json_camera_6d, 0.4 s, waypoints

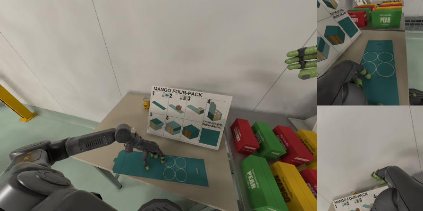R 297 -88 221, -72 3 69, 56 -56 61, 96, tips 15 -12 123, 21 106 124, 4 106 125, -13 107 122, -28 104 102. L -20 288 525, 19 96 21, -94 23 -24, 40, tips 19 -11 125, 16 -88 126, 6 -44 69, -10 -41 61, -21 -40 55. Base. Head 23 39. Camera 575, -2 -76 -65
{"right": {"position": [0.297, -0.088, 0.221], "rotation": [-0.408, -0.827, -0.387, 0.559, -0.562, 0.610], "gripper": 0.096, "thumb": [0.015, -0.012, 0.123], "index": [0.021, 0.106, 0.124], "middle": [0.004, 0.106, 0.125], "ring": [-0.013, 0.107, 0.122], "little": [-0.028, 0.104, 0.102]}, "left": {"position": [-0.020, 0.288, 0.525], "rotation": [0.277, 0.150, -0.949, -0.943, 0.233, -0.238], "gripper": 0.040, "thumb": [0.019, -0.011, 0.125], "index": [0.016, -0.088, 0.126], "middle": [0.006, -0.044, 0.069], "ring": [-0.010, -0.041, 0.061], "little": [-0.021, -0.040, 0.055]}, "base": [0.000, 0.000, 0.000], "head": [0.395, 0.673]}

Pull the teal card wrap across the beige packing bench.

{"right": {"position": [0.296, -0.089, 0.222], "rotation": [-0.410, -0.826, -0.386, 0.559, -0.562, 0.609], "gripper": 0.096, "thumb": [0.015, -0.012, 0.123], "index": [0.021, 0.106, 0.124], "middle": [0.004, 0.106, 0.125], "ring": [-0.013, 0.107, 0.122], "little": [-0.028, 0.104, 0.102]}, "left": {"position": [-0.051, 0.172, 0.462], "rotation": [0.346, 0.130, -0.929, -0.912, 0.281, -0.301], "gripper": 0.047, "thumb": [0.015, -0.004, 0.125], "index": [0.015, -0.089, 0.126], "middle": [0.006, -0.043, 0.074], "ring": [-0.010, -0.040, 0.066], "little": [-0.022, -0.039, 0.059]}, "base": [0.000, 0.000, 0.000], "head": [0.395, 0.673]}
